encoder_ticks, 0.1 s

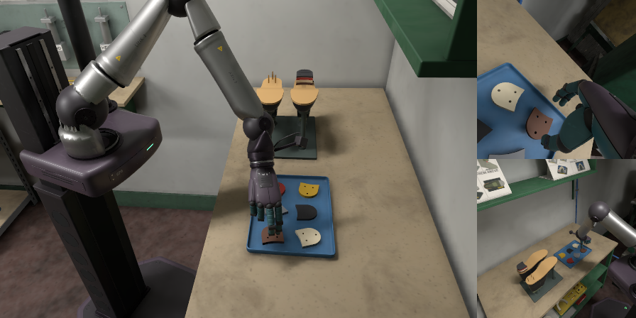R joints -52 52 -34 106 -24 28 110, 511 87 892, 0 -1 -100, 51 -86 1, 62, tips 15 9 124, 24 85 125, 6 85 125, -10 40 66, -21 39 60. Torso joints 751. Base. Camera 766 -519 1576, -39 70 -60, 89 45 -6
1456,2645,1660,3254,1775,2367,3302,62,15,9,124,24,85,125,6,85,125,-10,40,66,-21,39,60,751,0,0,2048

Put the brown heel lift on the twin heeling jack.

1458,2676,1670,3236,1792,2369,3317,62,15,8,124,23,85,125,6,86,125,-10,40,67,-21,39,60,751,0,0,2048
